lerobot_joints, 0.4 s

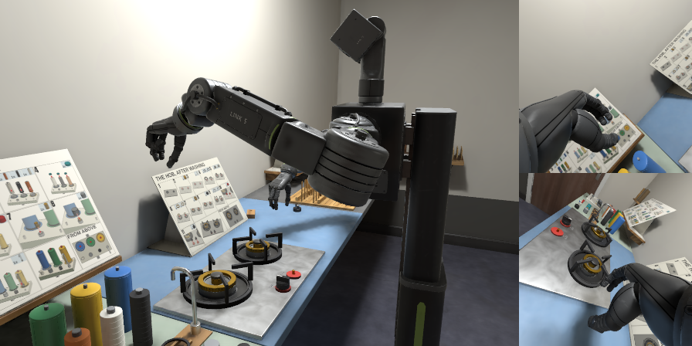R joints 66 82 -92 130 86 -37 -23, 363 -214 142, 0 3 -100, 42 91 2, 50, tips 13 8 104, 20 71 105, 5 71 105, -8 34 56, -18 33 50. L joints 96 103 -75 125 91 -51 11, 440 380 406, 34 -9 -94, -90 24 -35, 22, tips 13 -22 104, 20 -56 105, 5 -56 105, -8 -34 55, -18 -33 50. Torso joints 780. Base. Camera -47 1081 555, 35 -91 -21, -93 -36 0
{"right_j1.pos": 66.1, "right_j2.pos": 81.6, "right_j3.pos": -91.5, "right_j4.pos": 129.7, "right_j5.pos": 85.8, "right_j6.pos": -36.6, "right_j7.pos": -23.2, "right_grip.pos": 63, "right_thumb_x.pos": 12.6, "right_thumb_y.pos": 7.9, "right_thumb_z.pos": 104.5, "right_index_x.pos": 19.8, "right_index_y.pos": 71.1, "right_index_z.pos": 105.4, "right_middle_x.pos": 5.3, "right_middle_y.pos": 70.8, "right_middle_z.pos": 105.2, "right_ring_x.pos": -8.0, "right_ring_y.pos": 33.7, "right_ring_z.pos": 55.7, "right_little_x.pos": -18.1, "right_little_y.pos": 32.9, "right_little_z.pos": 50.2, "left_j1.pos": 95.8, "left_j2.pos": 102.5, "left_j3.pos": -74.8, "left_j4.pos": 124.8, "left_j5.pos": 91.4, "left_j6.pos": -51.0, "left_j7.pos": 10.8, "left_grip.pos": 27, "left_thumb_x.pos": 12.6, "left_thumb_y.pos": -22.1, "left_thumb_z.pos": 104.4, "left_index_x.pos": 19.7, "left_index_y.pos": -56.4, "left_index_z.pos": 105.4, "left_middle_x.pos": 5.2, "left_middle_y.pos": -56.3, "left_middle_z.pos": 105.4, "left_ring_x.pos": -8.5, "left_ring_y.pos": -33.7, "left_ring_z.pos": 55.0, "left_little_x.pos": -18.1, "left_little_y.pos": -32.9, "left_little_z.pos": 49.6, "t1.pos": 780.2, "forward.pos": 0.0, "left.pos": 0.0, "turn_left.pos": 0.0}

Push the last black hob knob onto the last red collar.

{"right_j1.pos": 66.0, "right_j2.pos": 82.6, "right_j3.pos": -91.3, "right_j4.pos": 129.7, "right_j5.pos": 85.0, "right_j6.pos": -36.4, "right_j7.pos": -22.0, "right_grip.pos": 63, "right_thumb_x.pos": 12.7, "right_thumb_y.pos": 7.7, "right_thumb_z.pos": 104.5, "right_index_x.pos": 19.8, "right_index_y.pos": 70.7, "right_index_z.pos": 105.4, "right_middle_x.pos": 5.3, "right_middle_y.pos": 70.9, "right_middle_z.pos": 105.2, "right_ring_x.pos": -8.0, "right_ring_y.pos": 33.9, "right_ring_z.pos": 55.3, "right_little_x.pos": -18.0, "right_little_y.pos": 32.9, "right_little_z.pos": 49.6, "left_j1.pos": 95.8, "left_j2.pos": 102.5, "left_j3.pos": -74.7, "left_j4.pos": 124.8, "left_j5.pos": 91.3, "left_j6.pos": -51.1, "left_j7.pos": 10.9, "left_grip.pos": 27, "left_thumb_x.pos": 12.8, "left_thumb_y.pos": -22.3, "left_thumb_z.pos": 104.4, "left_index_x.pos": 19.7, "left_index_y.pos": -56.3, "left_index_z.pos": 105.4, "left_middle_x.pos": 5.5, "left_middle_y.pos": -56.6, "left_middle_z.pos": 104.7, "left_ring_x.pos": -8.5, "left_ring_y.pos": -33.6, "left_ring_z.pos": 54.7, "left_little_x.pos": -17.9, "left_little_y.pos": -32.9, "left_little_z.pos": 49.7, "t1.pos": 780.2, "forward.pos": 0.0, "left.pos": 0.0, "turn_left.pos": 0.0}
